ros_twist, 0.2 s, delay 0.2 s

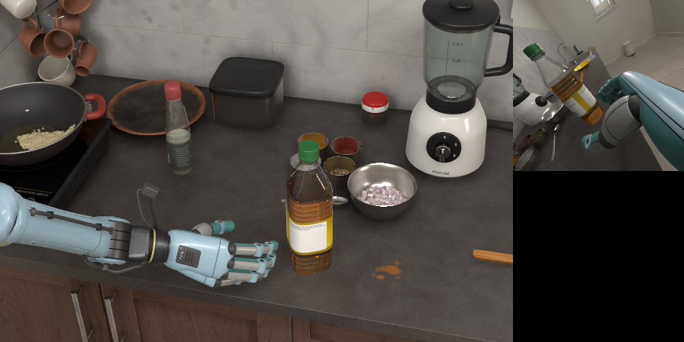R 416 -618 944, 29 -86 -41, -95 -33 1, 86, tips 17 4 148, 25 108 149, 4 108 149, -15 108 145, -32 107 130. Camera -629 -103 2005, 70 -36 -61, -49 -87 -4

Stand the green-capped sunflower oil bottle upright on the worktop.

twist: {linear: {x: -0.043, y: -0.011, z: 0.003}, angular: {x: -0.02, y: -0.05, z: -0.06}}
gripper: {position: 0.112}
thumb: {thumb_x: 0.000, thumb_y: -0.017, thumb_z: 0.000}
index: {index_x: -0.005, index_y: 0.009, index_z: 0.005}
middle: {middle_x: 0.000, middle_y: 0.021, middle_z: 0.000}
ring: {ring_x: 0.000, ring_y: 0.021, ring_z: 0.000}
little: {little_x: -0.002, little_y: 0.022, little_z: -0.015}
